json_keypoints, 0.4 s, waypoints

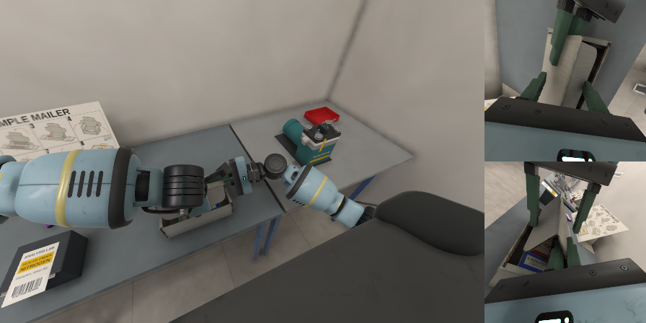R 505 -60 900, 19 97 -15, 56 2 83, 8. L 478 -21 907, 50 -9 -86, -87 -2 -50, 70. Base. Camera 178 -31 1333, 63 -27 -73, -39 -92 0
{"right": {"points": [482.5, -176.7, 918.2, 497.2, -60.5, 888.5, 513.0, -59.9, 912.2]}, "left": {"points": [418.5, -10.5, 1010.9, 439.3, -22.4, 885.0, 517.3, -20.4, 929.8]}, "base": [0.0, 0.0, 0.000]}

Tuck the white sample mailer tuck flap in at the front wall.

{"right": {"points": [474.8, -176.8, 905.6, 493.4, -60.4, 880.9, 502.9, -59.9, 899.0]}, "left": {"points": [418.5, -10.0, 1000.7, 440.0, -22.3, 875.0, 517.4, -20.2, 920.0]}}
